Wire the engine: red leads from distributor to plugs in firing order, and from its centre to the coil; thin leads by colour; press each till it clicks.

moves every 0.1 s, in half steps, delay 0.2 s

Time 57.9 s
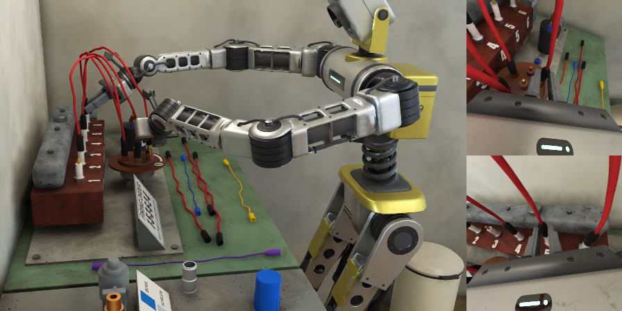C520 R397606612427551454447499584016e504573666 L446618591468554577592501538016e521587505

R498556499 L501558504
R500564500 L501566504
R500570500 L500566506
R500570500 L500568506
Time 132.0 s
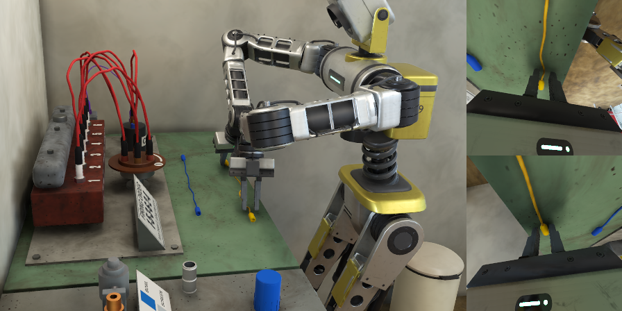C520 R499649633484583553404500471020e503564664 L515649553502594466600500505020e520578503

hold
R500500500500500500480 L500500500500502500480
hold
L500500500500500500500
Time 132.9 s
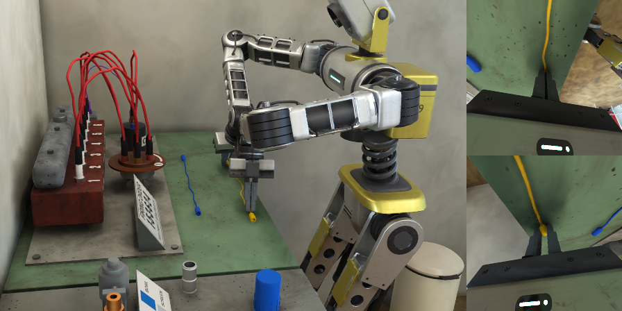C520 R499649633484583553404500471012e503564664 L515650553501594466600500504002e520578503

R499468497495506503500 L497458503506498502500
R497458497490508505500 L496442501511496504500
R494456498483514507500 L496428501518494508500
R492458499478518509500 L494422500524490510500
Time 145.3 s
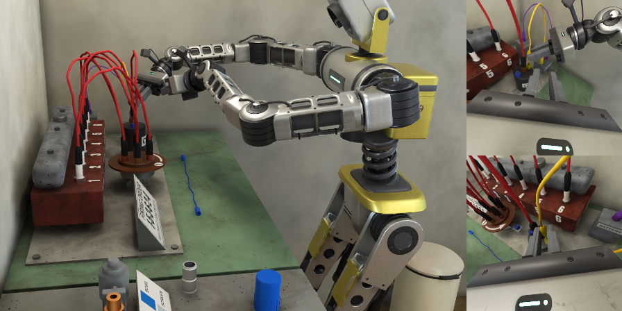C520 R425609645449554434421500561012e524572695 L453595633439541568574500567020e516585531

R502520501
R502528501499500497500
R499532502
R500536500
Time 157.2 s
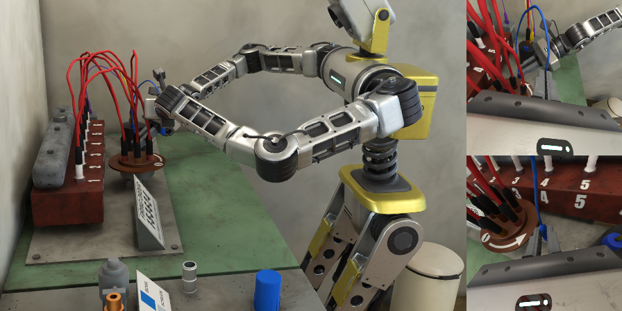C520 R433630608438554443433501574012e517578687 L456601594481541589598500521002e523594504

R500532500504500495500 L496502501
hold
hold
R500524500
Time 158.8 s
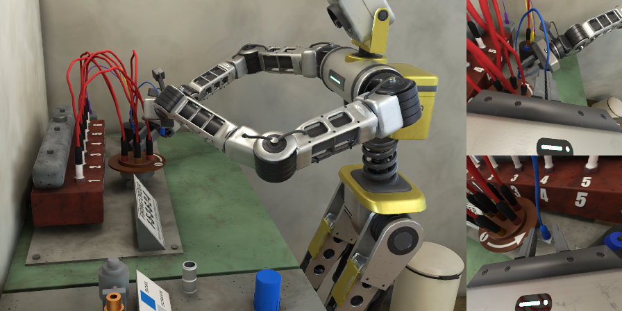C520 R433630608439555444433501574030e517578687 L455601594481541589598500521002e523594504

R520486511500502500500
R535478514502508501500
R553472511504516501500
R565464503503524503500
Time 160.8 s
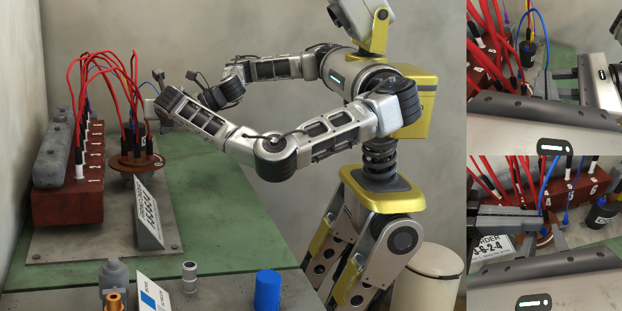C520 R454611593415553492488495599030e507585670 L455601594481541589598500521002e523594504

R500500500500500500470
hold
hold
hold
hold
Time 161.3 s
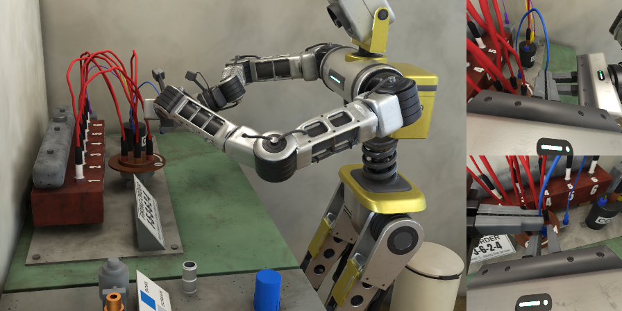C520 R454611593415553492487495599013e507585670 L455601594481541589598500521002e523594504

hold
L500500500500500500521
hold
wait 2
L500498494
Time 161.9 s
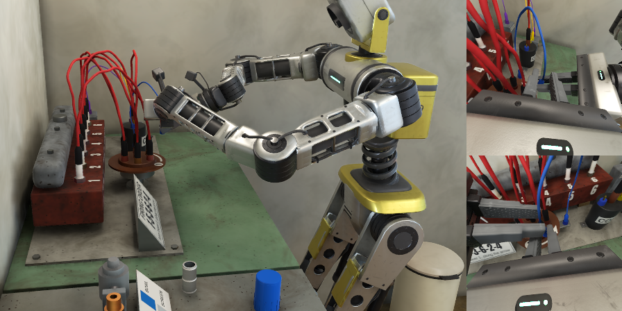C520 R454611593415553492487495599013e507585670 L455601594481541589598500521023e523594504

L503494486
L504490476
L503486467501500503500
L502490463
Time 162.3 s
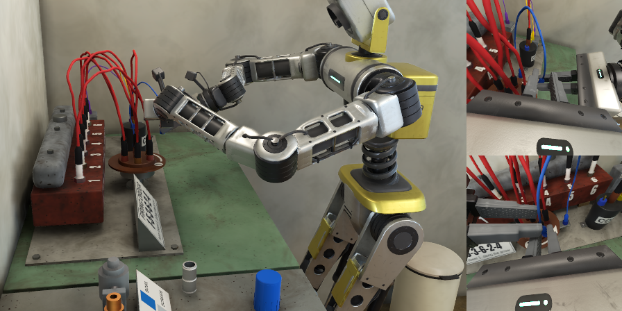C520 R454611593415553492487495599013e507585670 L455601592481541589598499521023e524594503

R499500502500502500500 L501498465502500501500
R497498508498506499500 L504506470
R494498517494512498500 L509510472
R488494530493520496500 L514512471
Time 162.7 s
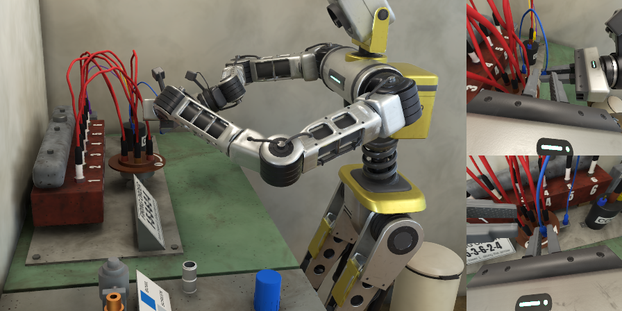C520 R454611593415553492488495599013e507585669 L456599585480540589598500521023e526594498

R480490542492528493500 L514512471
R472486552491534495500 L511508474
R468484557492538497500e496488499 L508504477499500497500
R464482558494538498500e491468495 L506500483497500497500
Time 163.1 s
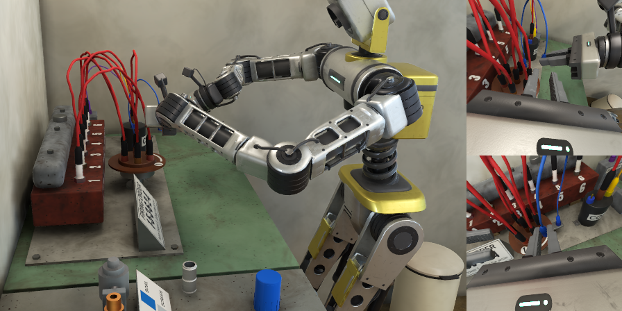C520 R451610600417555502502500600013e507585670 L458601578480540589598500521023e529596493

R462482557496538499500e489456494 L503498491
R460486556498538499500e489454490 L501500496
R461490554500538500500e489452488
R461496554502538501500e488458479 L498500499
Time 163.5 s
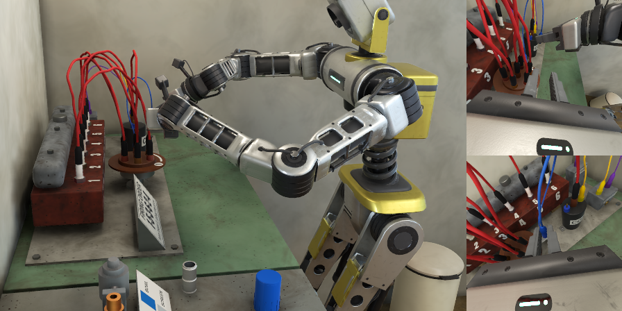C520 R443606612421557522530505595013e506579669 L460602575481541589598499522023e531595490

R461504554504538499500e487462475
R463512549504536499500e485472468
R466518546506534500500e487482462 Le501498498
R473518537506528500500e489492465
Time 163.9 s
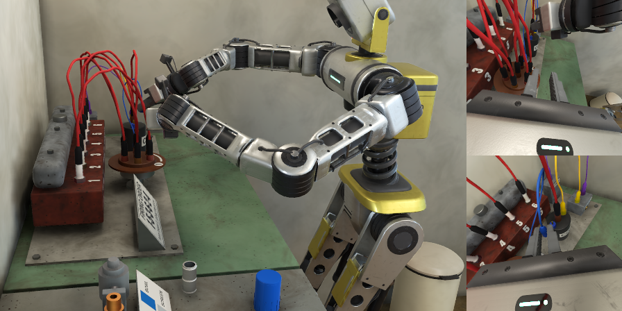C520 R434605624431557545557504582013e503570665 L460602574481541589598499521023e531595490

R481514525504520499500e492502472
R491510514502510501500
R498506506502504501500
R499500502
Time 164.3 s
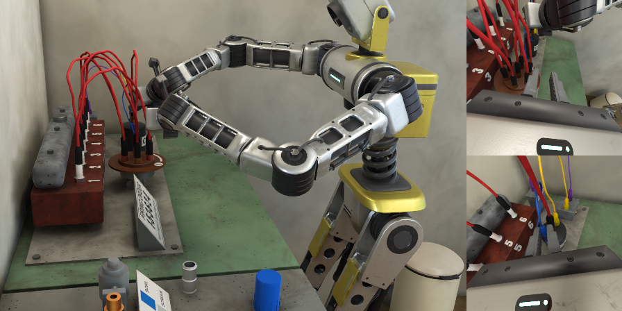C520 R428609632443555561573501568013e501568657 L459602574481541589598500521023e531595490

hold
hold
hold
R500510500498500499500
R497522501496500499500
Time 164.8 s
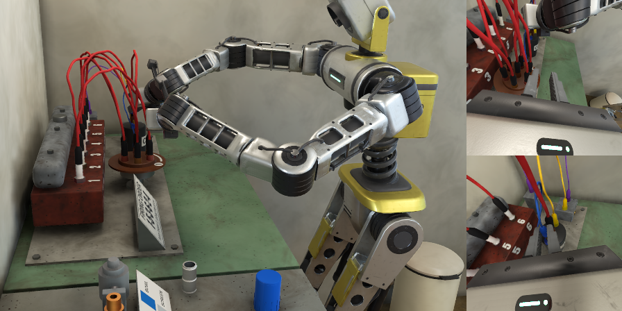C520 R428609633444554562574500567013e501568657 L460602574481541589598499521023e531595490

R497530501
R497534501
R500536500
R500540500498498499500
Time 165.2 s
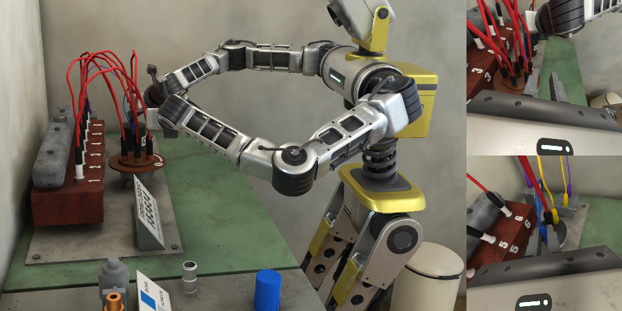C520 R428614633444555561574501567013e501570657 L460602575481541589598499521023e531595490

R497542503
R497540501
R497540503
hold
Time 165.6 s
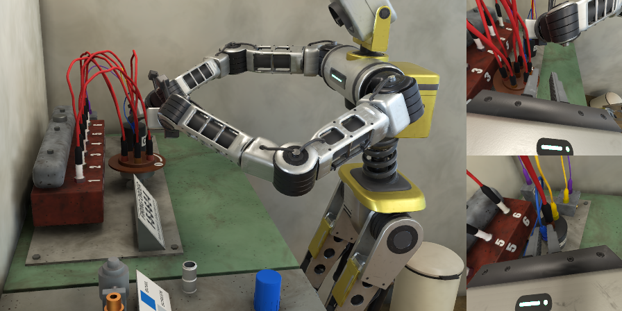C520 R428617633442554561574502567013e501573656 L460601574481541589598500521023e531595490

hold
R497530503
R497518503
R497508503
R497500503
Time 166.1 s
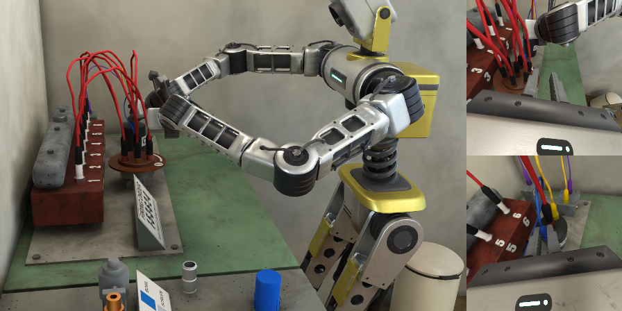C520 R428617633442554562574502567012e501573656 L460602574481541589598500521023e531595490

R497496503
hold
hold
R497496501500500500510 L500500500500500500497
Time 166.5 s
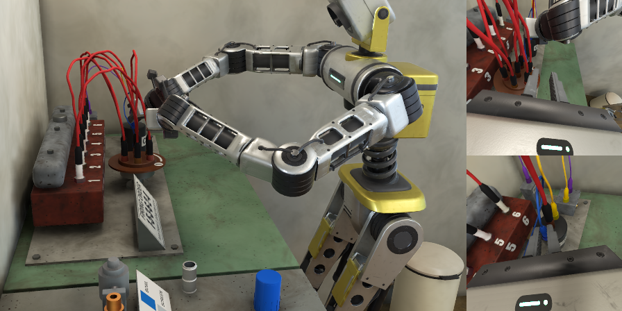C520 R428617633444556561574501568012e501572657 L460602574481541589598499521023e531595490

R497496501502502501507
hold
R500500500
R503496497 L506502502
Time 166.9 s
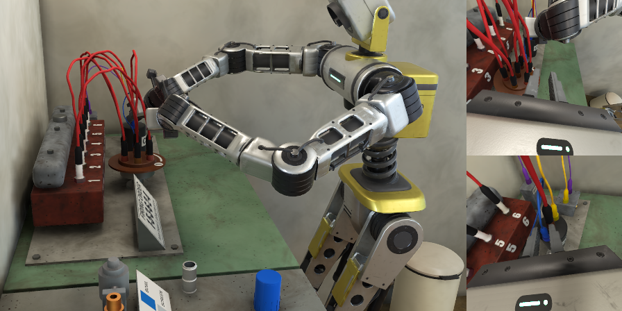C520 R427617633444556561574501567019e501572656 L460602575481541589598499521020e531595490

R509490491 L516502503
R516476482 L530500506
R526458473 L543500510
R534444473497498501500e502448501 L545502511e511504487
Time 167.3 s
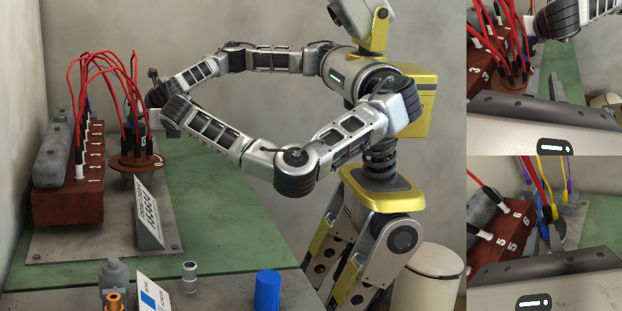C520 R429615632444556561574501567019e501572656 L462602575481541589598499521020e532595489

R539438490e508430515 L539502509e515508482
R542450520499498502500e516444539 L528500505
R544474551498496499500e526470568 L512500502
R545492574
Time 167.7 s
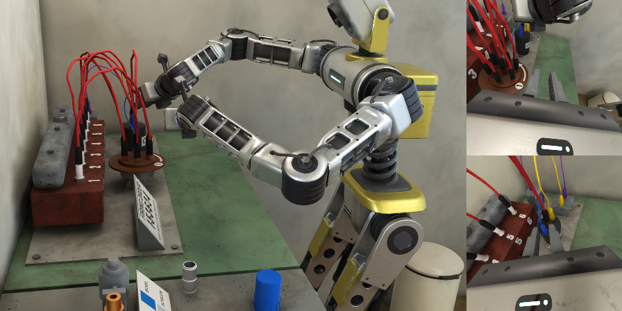C520 R436603628442555560573502568019e501562657 L471602577481542589598499522020e536596485

R545506587
R542512588
R539514585
R534512570501504498500
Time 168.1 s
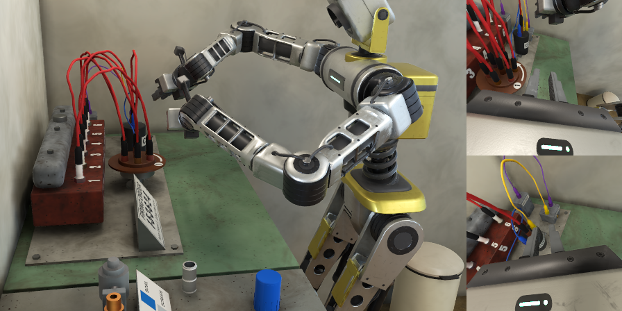C520 R446602645441556558572503569019e508558674 L471602577481541589598499521020e536597484

R523508550503504499500
R512504527503504499500 L500500500
R505502510
hold
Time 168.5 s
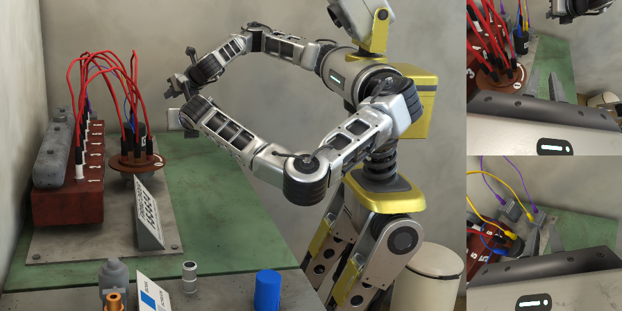C520 R453604658443556560573502568019e517560687 L472602577481541589598499521020e536597484

hold
hold
hold
hold
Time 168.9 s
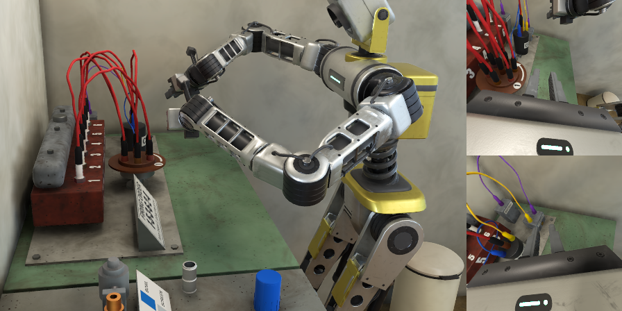C520 R453604659444556561574502567019e518560688 L472602577481541589598499521020e536597484

hold
hold
hold
hold
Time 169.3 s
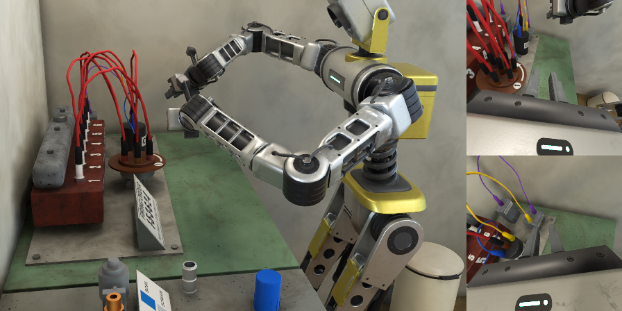C520 R453604659444556561574502567019e518560688 L472602577481541589598499521020e536597484

done
